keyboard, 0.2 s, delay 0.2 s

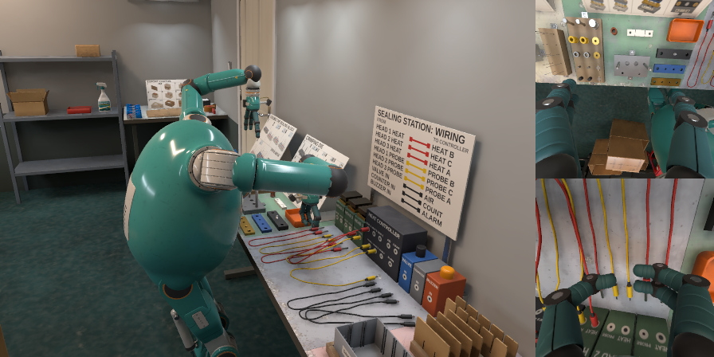R 170 678 1351, 6 98 -20, -32 21 92, 20, tips 0 -19 129, 12 18 131, -12 18 130. L -59 397 1692, 0 100 0, 31 0 -95, 126, tips 0 75 145, 12 -74 147, -12 -74 147. Base. Camera 733, 0 34 94, 100 -1 0

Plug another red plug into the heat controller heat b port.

R> f19 s1
